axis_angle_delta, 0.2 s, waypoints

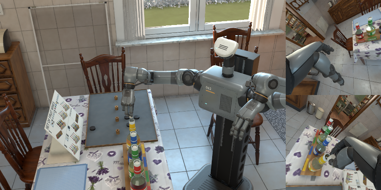R 526 -315 307, -1 0 -100, 88 48 -1, 11, tips 17 32 123, 25 60 125, 6 59 124, -14 43 56. L 461 299 458, 1 -1 -100, -99 17 -1, 96, tips 17 13 122, 29 -106 123, 6 -107 125, -18 -107 121. Base. Camera 1533 725 1321, -62 -58 -53, -66 75 -4

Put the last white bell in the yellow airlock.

right position: 0.6 1.2 -0.5; rotation: 0.50 -0.35 0.79 1.2; gripper: 0.0; thumb: 0.2 1.2 -0.3; index: -0.1 -0.9 -0.3; middle: 0.0 -0.4 -0.2; ring: 0.0 -0.1 0.1
left position: -0.1 -0.1 0.0; rotation: -0.94 -0.04 -0.33 0.1
base: 0.0 0.0 0.0
